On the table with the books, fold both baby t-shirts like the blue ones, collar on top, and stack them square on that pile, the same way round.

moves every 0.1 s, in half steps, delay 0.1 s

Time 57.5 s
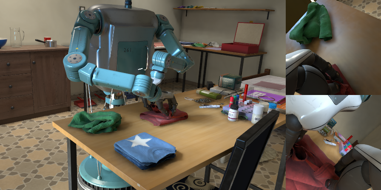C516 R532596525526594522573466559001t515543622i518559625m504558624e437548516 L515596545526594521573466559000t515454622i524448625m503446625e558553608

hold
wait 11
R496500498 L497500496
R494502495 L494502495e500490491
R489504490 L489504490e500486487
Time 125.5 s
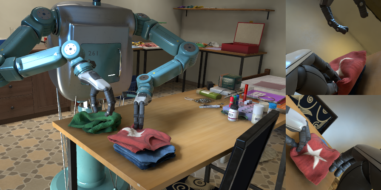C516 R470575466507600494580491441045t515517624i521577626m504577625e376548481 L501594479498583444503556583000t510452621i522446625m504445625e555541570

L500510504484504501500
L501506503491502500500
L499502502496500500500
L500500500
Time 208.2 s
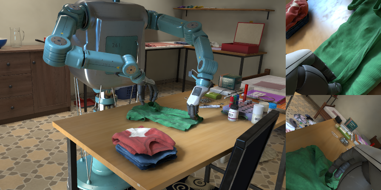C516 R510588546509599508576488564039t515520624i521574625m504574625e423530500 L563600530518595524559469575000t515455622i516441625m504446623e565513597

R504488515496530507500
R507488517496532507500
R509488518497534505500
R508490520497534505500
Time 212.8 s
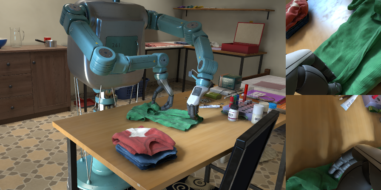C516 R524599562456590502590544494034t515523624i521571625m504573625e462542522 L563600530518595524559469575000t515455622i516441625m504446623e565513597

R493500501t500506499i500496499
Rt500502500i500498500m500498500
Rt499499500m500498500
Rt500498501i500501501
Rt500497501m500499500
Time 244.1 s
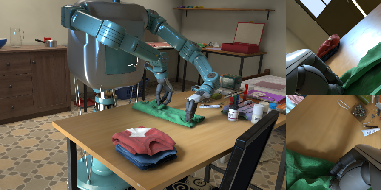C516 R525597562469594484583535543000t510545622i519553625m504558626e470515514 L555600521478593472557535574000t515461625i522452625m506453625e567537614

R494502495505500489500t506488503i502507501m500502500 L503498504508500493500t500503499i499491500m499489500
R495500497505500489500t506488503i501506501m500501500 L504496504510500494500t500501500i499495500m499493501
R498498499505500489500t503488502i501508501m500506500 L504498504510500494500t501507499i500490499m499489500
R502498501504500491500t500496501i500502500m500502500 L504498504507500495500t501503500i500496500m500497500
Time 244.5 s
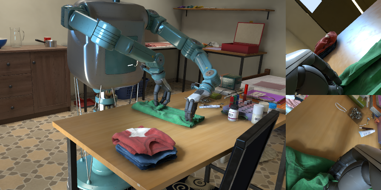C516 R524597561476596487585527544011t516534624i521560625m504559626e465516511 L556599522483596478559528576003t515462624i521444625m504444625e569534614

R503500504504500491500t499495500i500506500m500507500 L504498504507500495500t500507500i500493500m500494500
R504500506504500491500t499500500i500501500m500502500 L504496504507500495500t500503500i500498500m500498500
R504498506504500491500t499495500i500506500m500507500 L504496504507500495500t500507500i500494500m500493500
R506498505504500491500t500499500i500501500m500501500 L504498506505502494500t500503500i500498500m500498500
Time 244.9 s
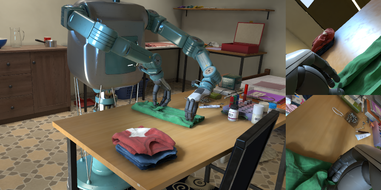C516 R525597562482598490587521545021t515529625i521565626m504565625e464517510 L557599523486598483560522577015t515468624i521438625m504438625e570532613

R506498505504500491500t500494500i500506500m500506500 L504496506504502497500t500506500i500495500m500495500
R503496504504500493500t500499500i500501500m500501500 L503498508503500499500t500503500i500498500m500498500
R499492502503502495500t500494500i500505500m500505500e492496494 L504494509500498500500t500504500i500496500m500496500
R498488504503504495500t500499500i500501500m500501500e492494494 L506488510496498503500
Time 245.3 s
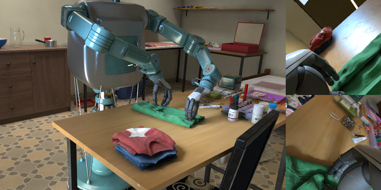C516 R526597563488599493588514545029t515525625i521569626m504569625e461519508 L558599525489598486560518578025t515474624i521433625m504433625e572530614

R498482504503504495500t500496500i500504500m500504500 L505480512493496505500t500503500i500497500m500497500
R498476504503506495500t500499500i500501500m500501500 L504476513490492506500i500498500e517506538
R496474503503508495500t500497500i500503500m500503500 L504472513489490508500t500502500m500498500
R496474503503510495500t500499500i500501500m500501500 L505472516488490510500t500502500i500498500m500498500
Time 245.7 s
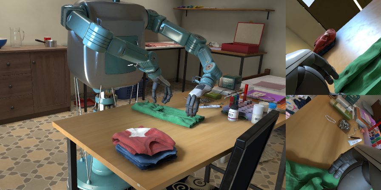C516 R526593564491599495590510543035t515522625i521572626m504572625e460518507 L559595527487597481557523579031t515476624i521430625m504430625e574530619

R496476503502510496500t500497500i500502500m500502500 L504474518487490509500
R497480501501508498500t500499500 L504480520489488508500t500502500i500498500m500498500
R495486497500508500500t500498500i500502500 L504482522490486506500
R492490494500510500500 L505486525491486504500t500502500i500498500m500498500
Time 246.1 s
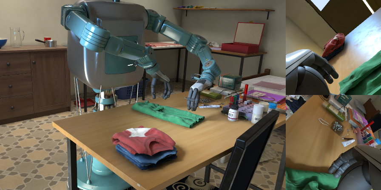C516 R525588564494600497593507536039t515520625i521574626m504574626e457517506 L560589530483594471548534581035t515478624i521428625m504427625e578530631

R486490488500510500500t500498500m500501500 L505488530491484504500
R478492482500512500500 L507488535493480505500t501503500i500498500m500498500
R471492477500512500500i500501500m500501500 L507486539494478504500
R468494475500512500500t501499500m500501500 L506486541492478503500i500498500m500498500
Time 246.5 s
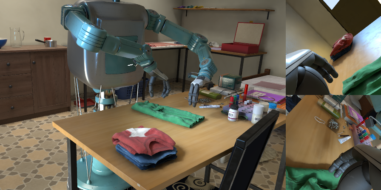C516 R521586561494600498596507528042t515519625i521575626m504575626e452517503 L561586537484592463536540584040t515480624i521426625m504425625e581528643

R465494471500512500500 L504490542493476501500
R464494469500514500500t500499500i500501500m500501500e460492482 L499492542495476502500t500502500
R464496469502514501500 L497488541494478504500i500499500
R465498471499512502500 L499492542495476502500m500499500
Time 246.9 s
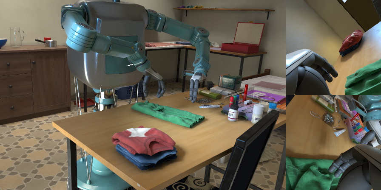C516 R514584555494600498598506519044t515518625i522576626m504576626e443516499 L561583545490589456521545587043t515482624i521424625m504424625e585515648

R468498475499512502500 L497498541497478501500e506456510
R473498478500512500500 L496500536500478500500e502480514
R477500479500512500500 L490502533503480499500e501492516
R478502482500512500500 L484504532505482498500e501494512
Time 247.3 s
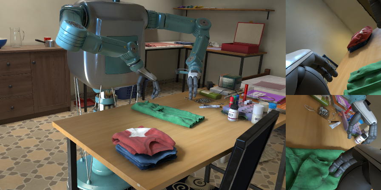C516 R508584550493600499599507512044t515518625i522576626m504576626e437516498 L561582552496588453507547588044t515483624i521424625m504423625e586509650

R477502484500512500500 L481504533509482500500e500494509
R477502484501512498500 L479504534513480500500e500494504
R477504484499512497500 L475504537517480502500e500492500
R476506486499514497500 L474508538521480502500e502494496
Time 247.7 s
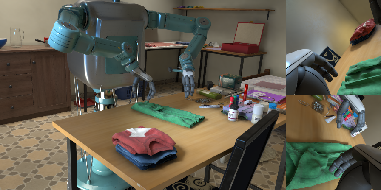C516 R503584546494600500600506502044t515518625i522576626m504576626e429518497 L557583561503591460493540591045t515483624i521423625m504423625e586507652

R476508486499514497500 L475508537523482503500e501498494
R478506487499512497500 L476508535525482504500e501502494
R478506487499512497500 L475506532524482505500e500506491
R479508487500512496500 L474508534524482505500e500510491
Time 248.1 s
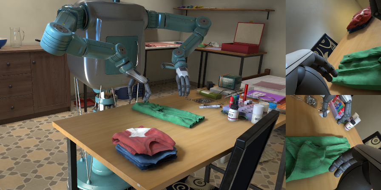C516 R498586543496600500600503492044t515518625i522577626m504576626e422520497 L552585569505597476479524595045t515483624i521423625m504423625e586508651

R481508488500510496500 L478508531523486507500e498512495
R484506492501510498500 L479508528521488506500e499512493
R486504493501508498500 L482508522517488506500e498510490
R490504493499506497500 L485506517515490505500e500508491
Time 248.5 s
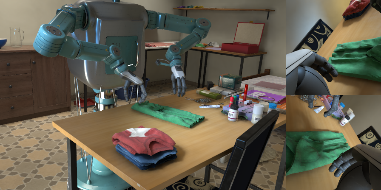C516 R494587541499600500599501484044t515518625i522577626m504576626e417522497 L547587576502600493469508595045t515483624i521423625m504423625e586510649

R491504496498504499500 L491504513512494504500
L494502508508496502500
R498500499500502500500 L498500504
hold
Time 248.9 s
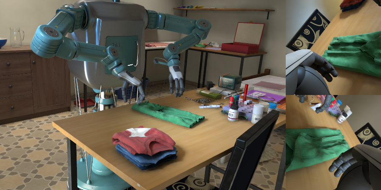C516 R493588540500600500598500482044t515518625i522577626m504576626e415522497 L545587579500600500464500593045t515483624i521423625m504423625e586511648

hold
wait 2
R500502500 L501502498
Re498494504 Le496494498
R500502500e498486508 L500502500e494488499
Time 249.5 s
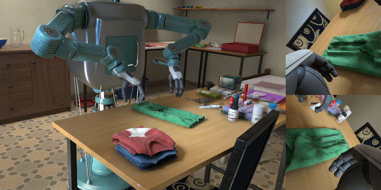C516 R493588540500600500598500481044t515518625i522577626m504576626e415522498 L545588579500600500464500593045t515483624i521423625m504423625e586510648

Re496482512 Le492484498
Re498480513 Le490484497
Re498478513 Le488482496
Re497476514 Le488480496
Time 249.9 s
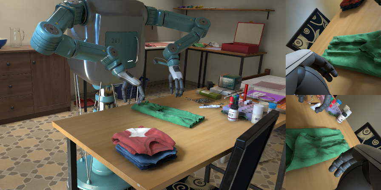C516 R493588540500600500598500481044t515518625i522577626m504576626e415517500 L545588579500600500464500593045t515483624i521423625m504423625e584507647

Re499478515 Le488480496
Re500478513 L500500500e488480496
R500500500e501480512 Le490484497
Re500484509 Le492486498
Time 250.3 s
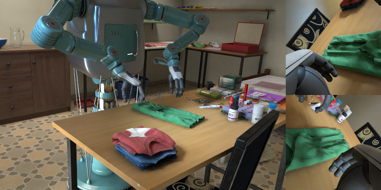C516 R493588540500600500598500481044t515518625i522577626m504576626e415513503 L545588579500600500464500593045t515483624i521423625m504423625e581502647

R500498500e499488506 L500498500e494488499
Re498492504 Le496492500
hold
hold
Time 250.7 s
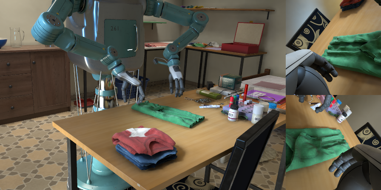C516 R493588540500600500598500481044t515518625i522577626m504576626e415511504 L545588579500600500464500593045t515483624i521423625m504423625e580501646

hold
hold
R501500503 L495500502
R501500507 L487500503500498500500
R500502513501502498500 L476502504500496500500
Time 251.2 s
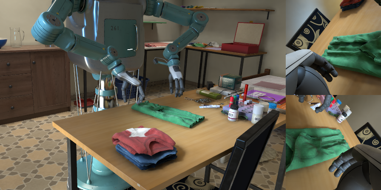C516 R493588541500600500598500481044t515518625i522577626m504576626e415512504 L544588579500600500464500593045t515483624i521423625m504423625e580502646

R500502518 L468504506498494499500
R499504524501502498500 L458504508498494499500
R501504530 L453504508497492501500
R500506531498504499500 L449506508498492499500e485532472
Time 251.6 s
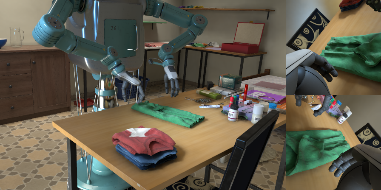C516 R493589545501600500598499480044t515518625i522577626m504576626e416515506 L537588580501600499460501592045t515483624i521423625m504423625e578507643

R500508531499504497500 L445508511500492500500e480536468
R499508533499504497500 L443508512500492500500e476540468
R500508531501504498500 L444508510498490499500e472544471
R500508531501504498500 L448510510498492499500e470544474
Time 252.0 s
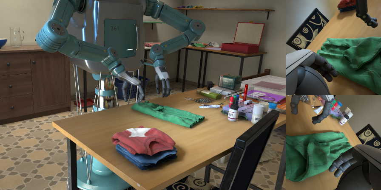C516 R493590552502600499597498477044t515518625i522577626m504576626e418520509 L526590582501600498455502589045t515483624i521423625m504423625e573516637

R501510530499504497500 L453512510498494499500e471540477
R501510525 L459510506498494499500
R499510520500502500500 L466510505498494499500
R499514515501502498500 L471514504
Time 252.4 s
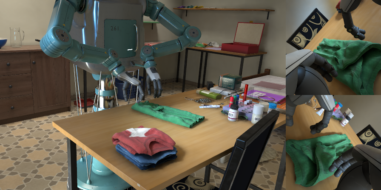C516 R493592557503600499597496475044t515518625i522577626m504576626e420524511 L517592584501600497450503587045t515483624i521423625m504423625e569522633

R500518513499502497500 L476518504498498499500
R501520512 L480522504
R500522509498502499500 L483524503498498499500
R501524507 L486522502
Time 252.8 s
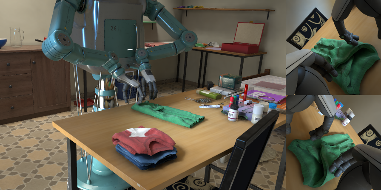C516 R493595560504600499596495474044t515518625i522577626m504576626e420528514 L512595584502600496449505586045t515483624i521423625m504423625e564527632

R499522506501502498500e504508509 L490520502
R501518503 L495520502
R500516500 L500518500
R500516500 L500514500
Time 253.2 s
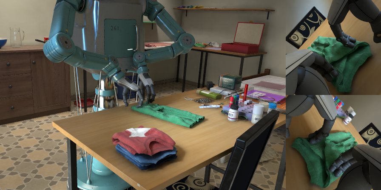C516 R493600561505600499596495473044t515518625i522577626m504576626e421530516 L509600585502600496448505585045t515483624i521423625m504423625e561531632

R500514500 L500512500
R500510500 L500510500e498502495
R500506500 L500508500e499500493
hold
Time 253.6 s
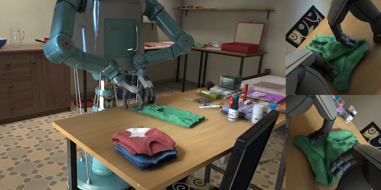C516 R493603561506600499596494473044t515517625i521576626m504576625e421531516 L510603585502600495448505585045t515483624i521424625m504423625e561531631

hold
Rm501501500 Lm501500500
Rt500499499i499500499
Rt500501500i499498500m500499500 Lt500499500
R500504500t500502500m500498500 L501502498t500494500i500503500m500502500
R503504499t500504500i500496500m500496500 Lt501487498i500507499m500504499
Rt501506499m500498499 L504502497t501479496i500514498m500507499
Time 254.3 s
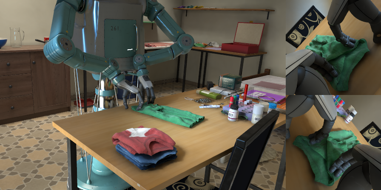C516 R493603561506600499596494473043t515517625i521575626m504576625e421531516 L510603585503600495448505585040t515480624i521425625m504424625e561531631

R504504497t501514497i500492498m500496499 L504502497t501481495i500514497m500508498
Rt502522495i500487497m500493498 L502502496t499506502i500498501m500499501
R503502499t501519495i500488497 L502502496t499510504i500497502m500502502
R503502499t501518495i500487497m500492499 Lt500505502i500499501m500499501
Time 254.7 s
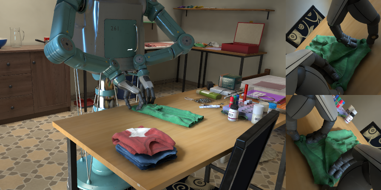C516 R494603561505600499596494473014t516537621i521563623m504568623e421531516 L510603584502600495448505585025t515472624i521433624m504429625e561531631

R504500500t501514495i500489497m500492499 L504502497t501490498i500507499m500504500
R505500498t501508498 L504502497t502480494i500512497m500506498
Ri500493499m500495500 L502502496t502479493i499514496m500508498
R503500499t500505499 L502502496t501486495i499510497
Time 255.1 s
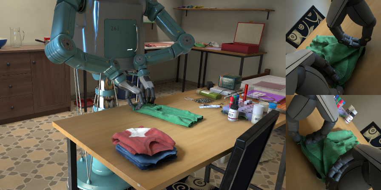C516 R495603560505600499596495473001t517544619i521559623m504562623e422531516 L511603583502600495448505585004t517458620i521442623m504436623e561531631

R503500499m500496500 L502502496t501490496i499508497m500505499
R503502499t500504500 L504502497t501491497i500508498
R503502499t500505499 L504502497t501487494i500511496m500504499
R504502497m500497500 L504502497t501487495
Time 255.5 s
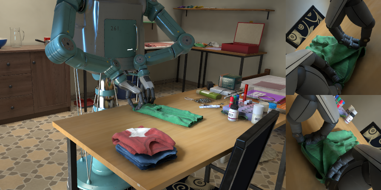C516 R495603560505600499596494473000t517543621i521558623m504559623e422531516 L511603583502600495448505585001t517457621i521442623m504440622e561530630

R504502497t501511496i499490497m500495499 L504502497t502483493i499514495m500505499
R504502497 L504502496
R504502497t501517493i499486495m500494498 Lt502482491i499516494m500504499
R504502497t502519491i499485494m500494498 L502502496t502480491i500517493m500504499
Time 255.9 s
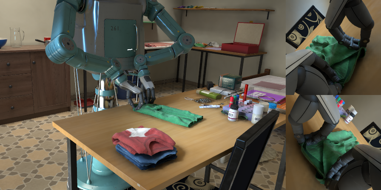C516 R496603560505600499596494473000t517543621i521557624m504556623e423531516 L511603582502600495448505585000t516457621i520442624m504443622e561530630

R505502498t502520490i499484493 L502502496
Rt502521490i499483493m501494498 L504502496i500518493m500504499
R504502497 Lt502479490
Rm501494497 Li498519493m500504499
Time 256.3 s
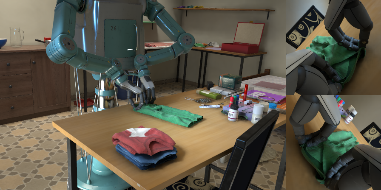C516 R497603560505600499596495473000t517543621i523557624m504555624e423531516 L512603581502600495448505585000t517456621i522442624m504445622e561530630

Rt501522490i497482493m500493497
Lt502478489i498519492
Rt501522489 Lt503477489i500520492m501504499
Rt501523489i495482492m500492497
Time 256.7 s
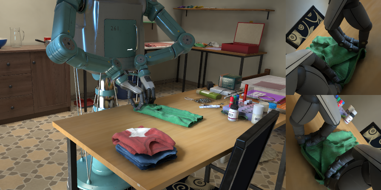C516 R497603560505600499596494473000t517543622i525555625m504555624e423531516 L512603581502600495448505585000t516457622i522443625m504446623e561530630

hold
Lt503477489i492516493m500506498
Rt503524488i496481491m501492496 Li491514494
Rt503524488 Li492515493m500507497
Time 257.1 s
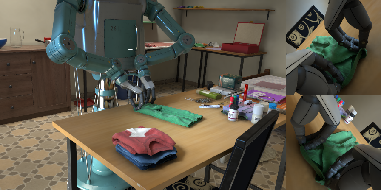C516 R497603560506600499596494473000t516544622i524555625m503554624e423531516 L512603581502600495448505585000t514455622i525446625m504445624e561530630

Lt505477489i495518492
Ri495482492 Li497519491
hold
Lt506476488m501508496
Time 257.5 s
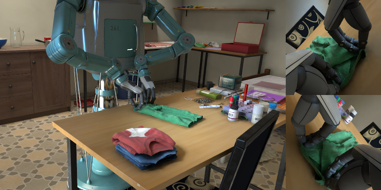C516 R497603560506600499596494473000t517544622i526554625m504554624e423531516 L511603581502600495448505585000t511455622i521445625m504444624e561530630

Li499520490
hold
R500500500m501491496 L503500499
R501496498501500503500t502525488 L503496499
R504488497 L505488498501500503500
R504480496503500504500i494482492 L506480496503500504500
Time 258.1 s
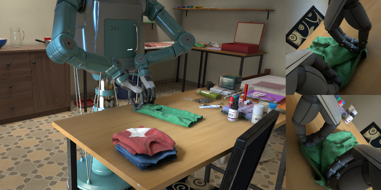C516 R497602560504600499596496473000t516545622i526554625m504554625e424530516 L512601581502600496448505585000t511455622i520445625m504443624e562529630

R507474495503500504500 L507474495504500504500
R508470493504500506500t503524488i495481491e516476486 L508472493504500504500e517474493
R511468492504502506500m501490495e517474484 L509468491504502506500
R511468492504502506500e516476486 L511466492504502506500
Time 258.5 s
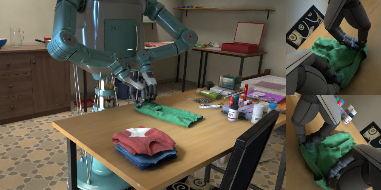C516 R499595558501600502596500472000t514545622i520554625m504554625e426526513 L514595580498600498449500586000t511455622i520445625m504443624e566524630

R510468494505500507500 L511468492505500507500
R511468492505500507500 L512470490506500505500
R514470489504502506500 L514470489506500505500
R515472487504500506500 L515470487504502506500
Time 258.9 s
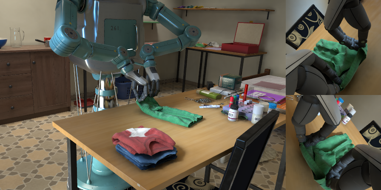C516 R501589557496600505596505471000t514545622i520554625m505555625e429521510 L516589578494600502449495586000t511455622i520444625m504443624e569519630

R519470485504500506500 L521470484504502506500
R522468482505502507500 L525470481505500507500
R526470479505502507500 L526470479505500507500
R529470479505500507500 L527470478505502507500
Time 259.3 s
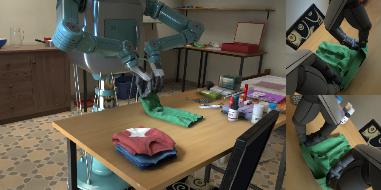C516 R505582553491599509595511471000t514545622i520554625m505555625e432516508 L521582574489599506450489586000t511455622i520444625m504443624e573512631

R529474479505500507500 L528474476506502505500e517460497
R527478478504502506500 L530478477506502505500
R527484478504502506500e522476496 L530482477504500504500
R529486479504502506500e522476496 L530484477504500504500
